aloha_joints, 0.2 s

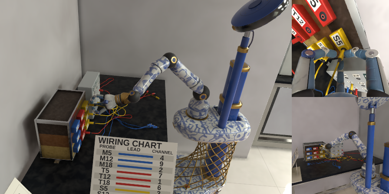R joints 5 42 38 90 58 -48 -3, 771 137 181, 93 -17 -33, 1 -88 47, 21, tips 0 -19 132, 16 9 132, -16 10 133. Torso joints 468. Base. Camera 710 1411 990, -17 -85 -50, -99 15 7
[0.090, 0.732, 0.662, 1.578, 1.017, -0.836, -0.060, 0.15, 0.000, -0.019, 0.132, 0.016, 0.009, 0.132, -0.016, 0.010, 0.133, 0.468, 0.000, 0.000, 0.000]

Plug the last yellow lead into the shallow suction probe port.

[0.090, 0.734, 0.660, 1.584, 0.998, -0.842, -0.044, 0.15, 0.000, -0.018, 0.132, 0.015, 0.009, 0.132, -0.016, 0.010, 0.133, 0.468, 0.000, 0.000, 0.000]
